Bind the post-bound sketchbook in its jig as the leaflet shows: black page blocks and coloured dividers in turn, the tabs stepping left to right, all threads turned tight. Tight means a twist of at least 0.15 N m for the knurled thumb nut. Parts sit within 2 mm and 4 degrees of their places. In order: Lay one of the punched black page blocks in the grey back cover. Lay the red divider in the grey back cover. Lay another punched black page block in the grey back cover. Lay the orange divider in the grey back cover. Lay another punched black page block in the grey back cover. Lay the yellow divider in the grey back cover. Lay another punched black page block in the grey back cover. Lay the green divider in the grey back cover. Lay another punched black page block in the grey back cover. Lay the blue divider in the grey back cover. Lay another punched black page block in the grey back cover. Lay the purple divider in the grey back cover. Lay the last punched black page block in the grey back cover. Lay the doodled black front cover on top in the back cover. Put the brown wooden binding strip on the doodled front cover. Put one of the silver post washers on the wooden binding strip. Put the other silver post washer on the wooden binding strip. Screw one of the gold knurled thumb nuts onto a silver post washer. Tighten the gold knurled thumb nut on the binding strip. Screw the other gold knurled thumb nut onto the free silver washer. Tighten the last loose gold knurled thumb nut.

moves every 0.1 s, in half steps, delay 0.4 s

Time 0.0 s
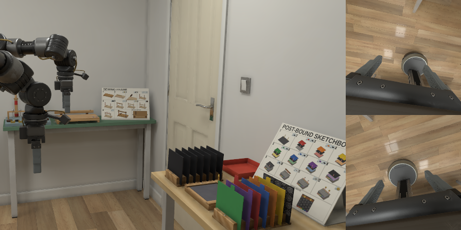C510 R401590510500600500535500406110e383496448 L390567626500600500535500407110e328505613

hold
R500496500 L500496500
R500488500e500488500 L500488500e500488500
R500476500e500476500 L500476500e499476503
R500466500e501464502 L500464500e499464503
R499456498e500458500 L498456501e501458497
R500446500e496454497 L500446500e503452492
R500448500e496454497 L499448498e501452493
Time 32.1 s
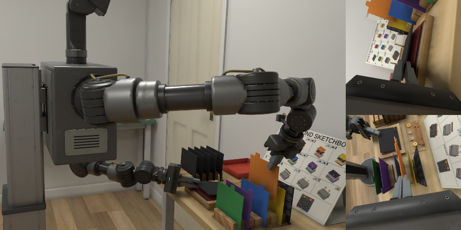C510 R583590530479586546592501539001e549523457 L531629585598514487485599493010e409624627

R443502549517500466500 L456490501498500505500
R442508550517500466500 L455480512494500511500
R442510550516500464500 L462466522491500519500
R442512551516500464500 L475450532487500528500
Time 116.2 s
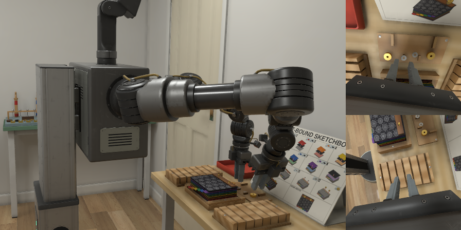C510 R573610530484591539592500540020e565522448 L572629600500600500523500403026e519538621

L500528500
L500536500
L503536501
L500528500
L499516498
hold
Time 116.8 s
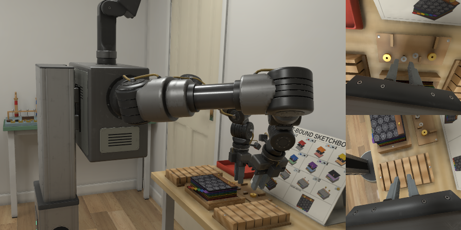C510 R573610530484591539592500540020e565522448 L572632600500600500523500403026e519540620

hold
L501500502500500500487
hold
hold
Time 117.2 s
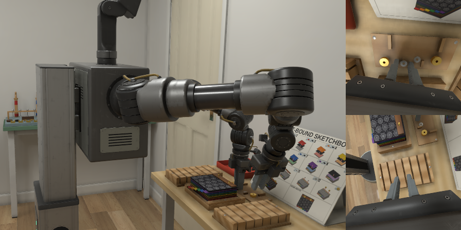C510 R573610530484591539592500540020e565522448 L573638600500600500523500403026e519544618

hold
hold
hold
L500492500
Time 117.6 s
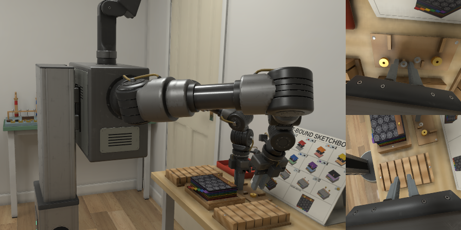C510 R573610530484591539592500540020e565522448 L573638600500600500523500403019e519545618

L497482499
L493462499500502500500
L483446497500506500500
L468434493500512500500
L452434487499516503500
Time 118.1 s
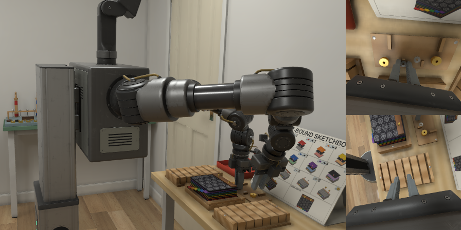C510 R573610530484591539592500540020e565522448 L573637600500600500523500403017e519544618

L438448485499516503500e485450553
L430468482501516502500
L440486484500514500500
L457496489498508501500
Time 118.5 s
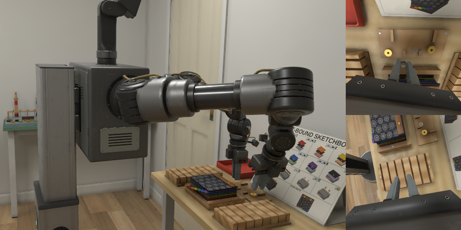C510 R573610530483591539592500540020e565522448 L568625599501600500517500401017e518536625

L478502495499504503500
hold
L499502498
hold
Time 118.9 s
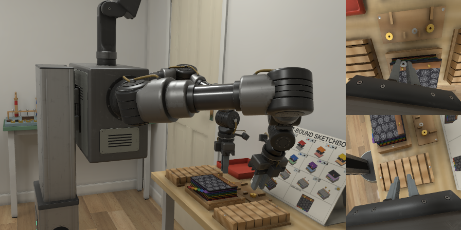C510 R573610530484591539592500540020e565523448 L556619596501600500507500400017e515529635

hold
hold
hold
L494502501
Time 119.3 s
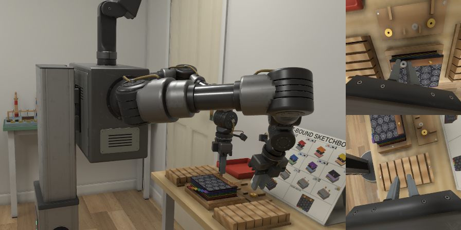C510 R573610530484591539592500540020e565523448 L554620595500600500505500400017e514529636

L487502500
L484504499499500498500
L486506498
L491512500
L498514501
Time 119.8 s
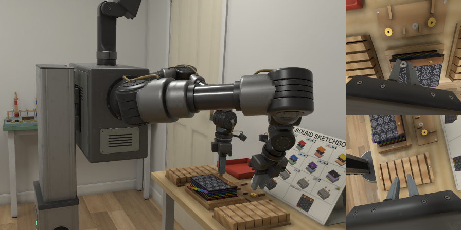C510 R573610530484591539592500540020e565523448 L553620595500600500505500400017e514529636

L501512502
L500508500
L500504500
hold
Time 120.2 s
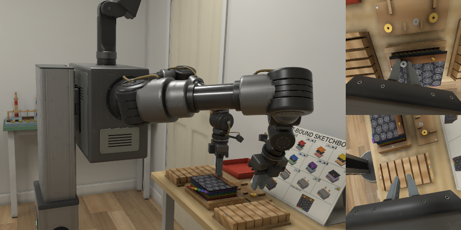C510 R573610530484591539592500540020e565523448 L551622595500600500505500400017e514530638

hold
L500500500
hold
hold
L500500500500500500510
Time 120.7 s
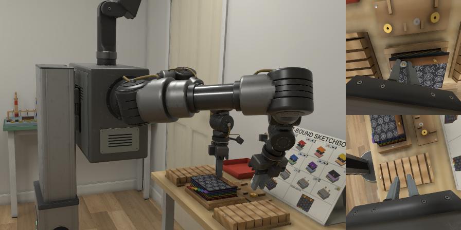C510 R573610530484591539592500540020e565523448 L551623595500600500505500400017e514532638

L500500500500500500509
hold
hold
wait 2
R500502509498500501506
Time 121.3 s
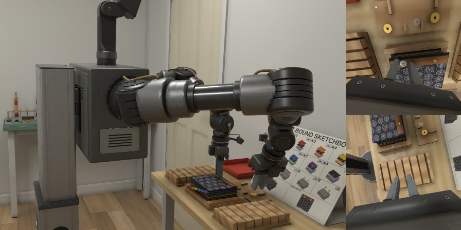C510 R573610530484591539592500540020e565523448 L551623595500600500505500400026e514532638

R502506523496502500500
R505510548490506498500
R508514574486508498500
R510518592483510497500 L499496503
R510520601482510495500e524494641 L499488503
R509522604481510493500e514494648 L494478511500508500500
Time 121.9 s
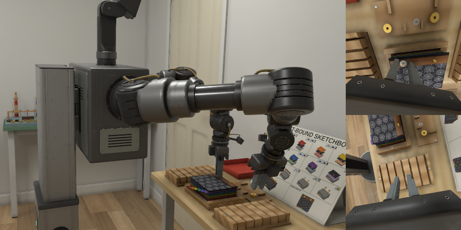C510 R574611533484591537592500538020e566523451 L551623595500600500505500400026e514532638

R511522603481512493500 L487470524500520500500
R511522603481512493500 L476468549500538500500
R510520606481512493500 L468472573500556500500
R509526604481512493500 L458478590500570500500
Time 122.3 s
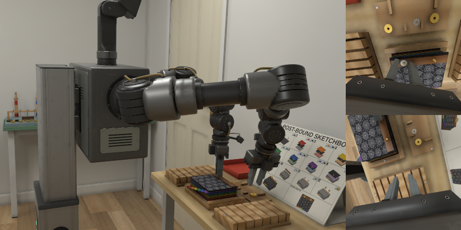C510 R575615552488596526595503532026e572522475 L551622595500600500505500400026e514531638

R507534599481512493500 L453482597500576500500e448462577
R504542584481512493500 L452480600500578500500
R502544565485510492500 L453480597500578500500
R501538544490506493500 L457482591501574502500
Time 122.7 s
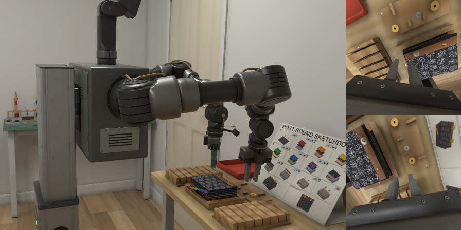C510 R578619574494599514597503523026e570524506 L545616607501600500473500404026e509525647

R500524524494504496500 L462486580501564502500
R502512508 L472488557502550499500
L483492534502530499500e475486518
L492496517501514502500e491488504
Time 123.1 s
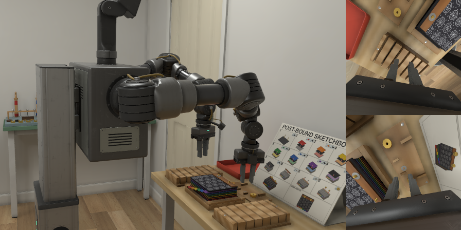C510 R578628591499600502599501516026e559531535 L535612628501600499425500433026e496518664

hold
hold
L500500500500500500500
hold
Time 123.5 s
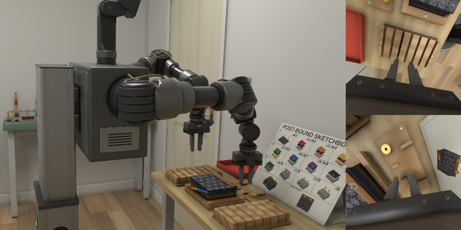C510 R578630593500600500599500514026e555535541 L530610639501600500409501459026e487514673

hold
hold
R502514499
R503528501
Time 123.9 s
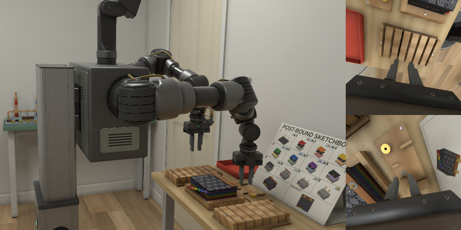C510 R578630593500600500599500514026e555535541 L530610639500600500408500460026e487513673

R503538501
R503538501
R500530500
R499518498
R502508499
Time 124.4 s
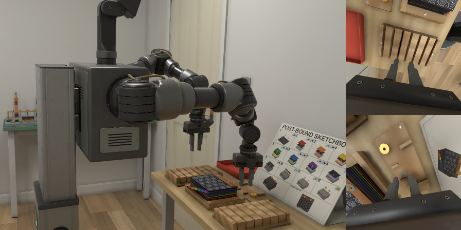C510 R578632593500600500599500514026e555537542 L530610639500600500408500460026e487514673

hold
hold
hold
R500502500500500500487
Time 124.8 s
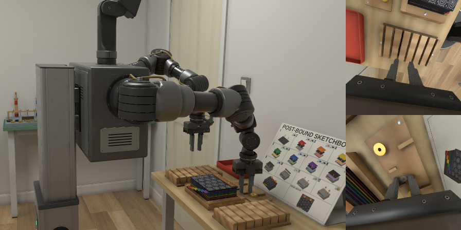C510 R579639593500600500599500514026e553542543 L530610639500600500408500460026e487514673

hold
hold
hold
hold
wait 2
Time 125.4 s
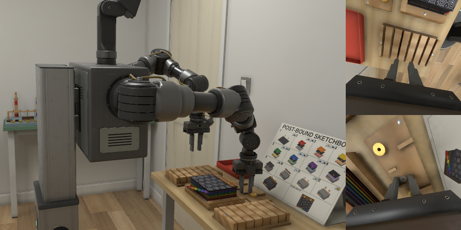C510 R579639593500600500599500514025e553542543 L530610639500600500408500460026e487514673

hold
R500496500
R498486501
R493464499
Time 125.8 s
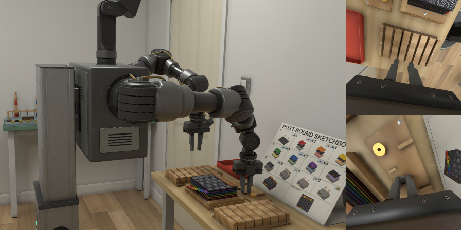C510 R579639593500600500599500514016e553542543 L530610639500600500408500460026e487514673

R487444495
R478428486
R466424474
R450436464
R436456457
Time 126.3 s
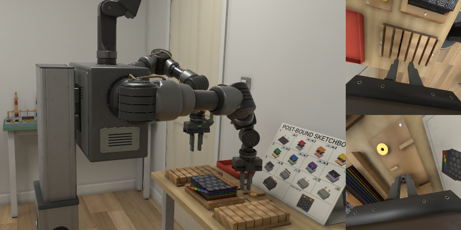C510 R578635593500600500599500514016e554540542 L530610639500600500408500460026e487514673

R434480454
R440494457
R458502471
R477502484
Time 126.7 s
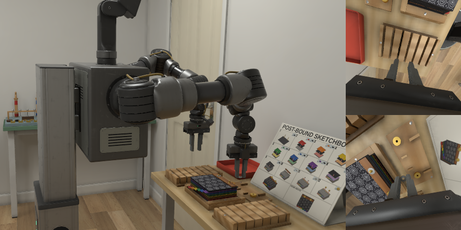C510 R570621587501600500599499514016e560528533 L530610639500600500408500460026e487514673

R490502493
hold
hold
hold
